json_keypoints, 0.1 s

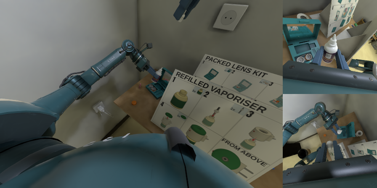R 460 16 455, 22 41 -88, 83 -55 -5, 20. L 546 70 167, -7 -80 -60, -91 -19 36, 35. Base. Head 17 49. Camera 104 23 506, 63 19 -75, 29 -96 0
{"right": {"points": [433.3, -33.8, 560.8, 443.1, 26.6, 455.6, 476.8, 4.5, 453.7]}, "left": {"points": [555.2, 166.2, 238.2, 521.1, 65.2, 176.6, 571.6, 75.6, 156.4]}, "base": [0.0, 0.0, 0.000], "head": [0.297, 0.854]}

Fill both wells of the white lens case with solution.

{"right": {"points": [433.3, -33.8, 560.7, 444.1, 26.0, 455.5, 475.7, 5.2, 453.8]}, "left": {"points": [584.7, 163.8, 192.4, 558.5, 58.5, 134.8, 602.6, 73.9, 110.6]}, "base": [-0.2, 0.1, 0.000], "head": [0.296, 0.853]}
